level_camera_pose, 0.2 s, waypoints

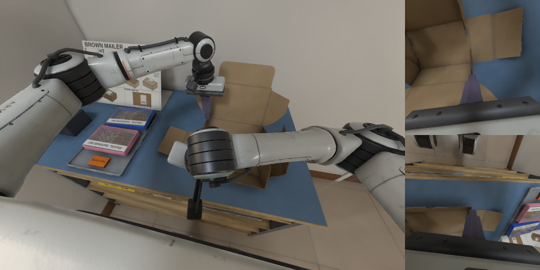R -29 396 201, -16 91 39, -94 -26 23, 0. L 22 383 429, 10 99 6, -96 9 25, 0. Base. Head 12 50. Camera 480, 0 77 64, 100 0 0
R493599300484591539406474523000 L506596357510599506404509525000 B500500500 E500500

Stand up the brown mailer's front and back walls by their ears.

R494598305486589542406474524000 L505595353509599503403508525000
